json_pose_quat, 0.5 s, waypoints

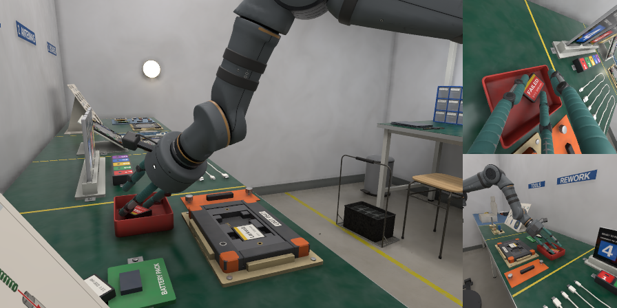R 774 9 37, 74 -27 -62, 56 -27 79, 51. Base. Camera 398 581 286, 26 -94 -22, -96 -27 0
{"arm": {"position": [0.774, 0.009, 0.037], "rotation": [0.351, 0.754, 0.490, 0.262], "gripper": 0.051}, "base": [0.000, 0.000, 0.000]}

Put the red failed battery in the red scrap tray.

{"arm": {"position": [0.773, 0.008, 0.039], "rotation": [0.350, 0.754, 0.490, 0.261], "gripper": 0.066}}
